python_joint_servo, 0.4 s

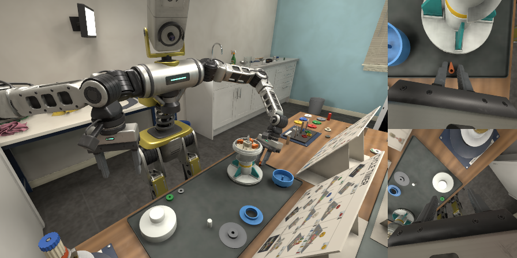R joints 124 86 -113 128 -82 97 -105, 310 -342 275, 0 0 -100, -54 -84 0, 70. L joints 64 66 -98 97 -79 52 -80, 370 270 28, -7 -41 -91, -98 19 -1, 23. Torso joints 457. Base. Camera 728 -448 578, -69 58 -44, 66 75 -3
right.servo_j([2.156, 1.510, -1.965, 2.239, -1.425, 1.700, -1.833])
right.gripper.move(0.070)
left.servo_j([1.117, 1.150, -1.715, 1.697, -1.371, 0.907, -1.401])
left.gripper.move(0.023)
torso.move(0.457)
base.move(0.000, 0.000, 0.000)

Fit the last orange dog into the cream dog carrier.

left.servo_j([1.117, 1.150, -1.714, 1.697, -1.370, 0.908, -1.401])
left.gripper.move(0.000)
